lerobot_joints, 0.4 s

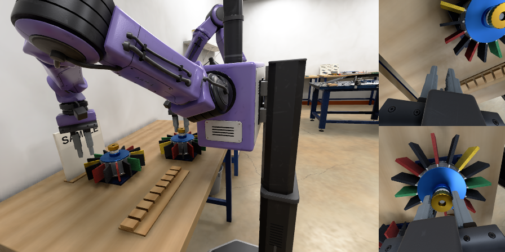R joints 165 0 43 134 -6 -42 149, 297 -48 976, 0 0 -100, -99 -12 0, 38. L joints 162 59 17 118 -39 -88 23, 430 331 1017, 0 0 -100, -60 -80 0, 19. Torso joints 748. Base. Camera -92 664 1231, 42 -86 -29, -90 -42 -7
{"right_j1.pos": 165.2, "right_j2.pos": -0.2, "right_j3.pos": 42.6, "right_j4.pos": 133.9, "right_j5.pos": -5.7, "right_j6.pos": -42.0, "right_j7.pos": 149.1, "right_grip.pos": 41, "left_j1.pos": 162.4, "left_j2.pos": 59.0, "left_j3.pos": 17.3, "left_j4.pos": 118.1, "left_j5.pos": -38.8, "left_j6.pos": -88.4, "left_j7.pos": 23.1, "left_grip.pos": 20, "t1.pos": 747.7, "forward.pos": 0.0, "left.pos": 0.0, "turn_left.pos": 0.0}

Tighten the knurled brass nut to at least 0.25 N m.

{"right_j1.pos": 164.6, "right_j2.pos": 0.4, "right_j3.pos": 42.7, "right_j4.pos": 133.7, "right_j5.pos": -6.8, "right_j6.pos": -42.3, "right_j7.pos": 146.0, "right_grip.pos": 57, "left_j1.pos": 162.3, "left_j2.pos": 59.0, "left_j3.pos": 17.4, "left_j4.pos": 118.0, "left_j5.pos": -38.9, "left_j6.pos": -88.3, "left_j7.pos": 23.1, "left_grip.pos": 20, "t1.pos": 748.1, "forward.pos": 0.0, "left.pos": 0.0, "turn_left.pos": 0.0}
